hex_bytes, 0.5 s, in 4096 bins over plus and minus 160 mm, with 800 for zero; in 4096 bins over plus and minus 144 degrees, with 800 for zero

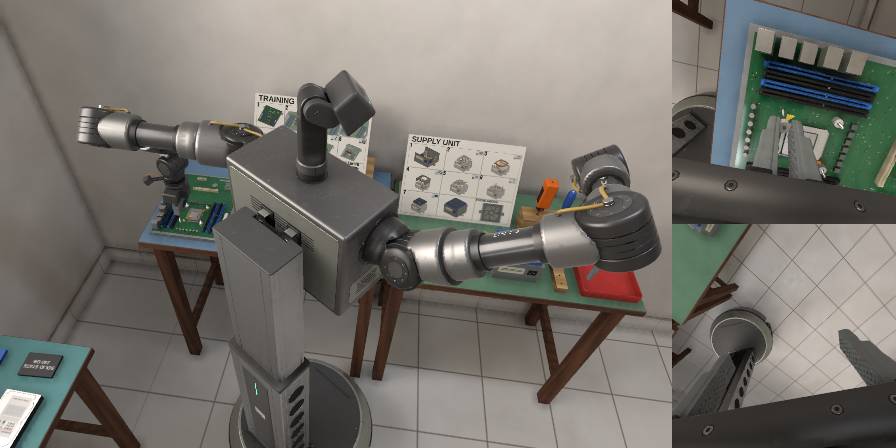R 576 862 723, 0 100 0, 74 0 -67, 110. L -489 1199 1183, -11 99 1, 13 1 99, 11. Base. Camera 2129, 3 73 69, 100 -4 0

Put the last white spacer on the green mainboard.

8008008008008008000008107FB89C800800800ED7800800800
